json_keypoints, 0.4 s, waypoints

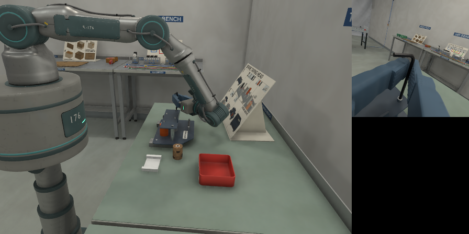R 486 301 1001, -72 70 3, 70 72 0, 4. Base. Camera 615 -716 1324, -12 92 -38, 99 13 1
{"arm": {"points": [572.3, 217.0, 998.0, 477.9, 292.0, 1001.2, 494.5, 309.1, 1001.3]}, "base": [0.0, 0.0, 0.000]}

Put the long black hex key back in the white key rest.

{"arm": {"points": [573.0, 212.3, 1027.7, 479.2, 287.9, 1028.3, 493.0, 302.3, 1028.9]}}
